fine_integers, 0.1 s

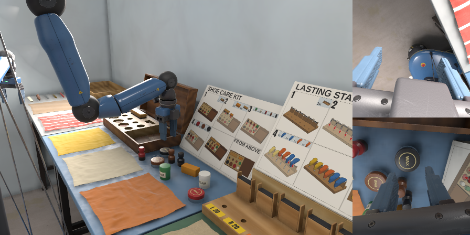R 321 -532 92, 0 0 -100, 85 -53 0, 45. L 518 339 138, 0 0 -100, 0 -100 0, 94. Base. Camera -808 -805 548, 93 20 -31, 21 -98 0
32068,-53186,9231,-27457,-15238,-27,4538,51832,33926,13847,31410,1,-4,9400,0,0,0

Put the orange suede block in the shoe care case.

28604,-56070,9003,-27254,-15595,-25,4538,51853,33922,13838,31418,6,-4,9400,-14,-5,-2
